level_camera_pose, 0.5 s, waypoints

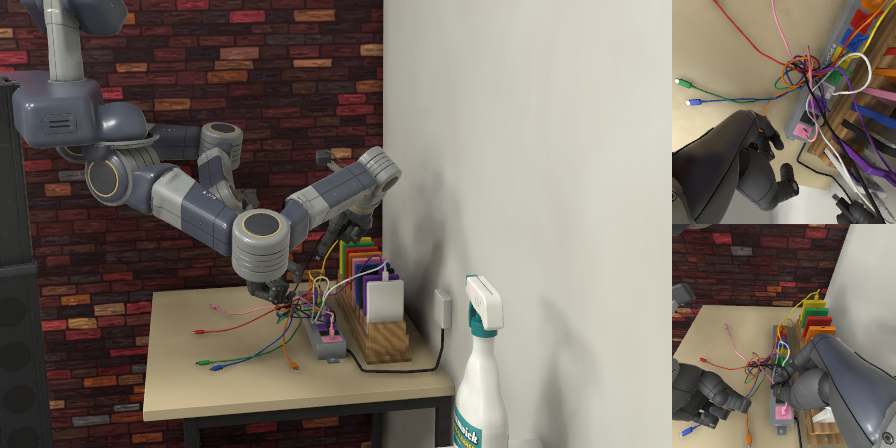R -28 510 1712, -52 86 2, 17 8 98, 0, tips 13 38 125, 18 53 126, 7 45 63, -10 42 56, -22 42 51. L -78 592 1691, 90 39 -18, 35 -90 -25, 10, tips 18 -29 106, 17 -65 108, 7 -43 74, -10 -40 66, -21 -39 60. Base. Camera 739, 0 26 97, 100 1 0
R493627678448586502517508598000t500500500i500500500m500500500r500500500l500500500 L481648673590539482535410475010t500500500i500500500m500500500r500500500l500500500 B500500500

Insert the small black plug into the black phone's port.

R494627678449586502516507598000t503516495i500487495l501499500 L481648673590540482536410476010
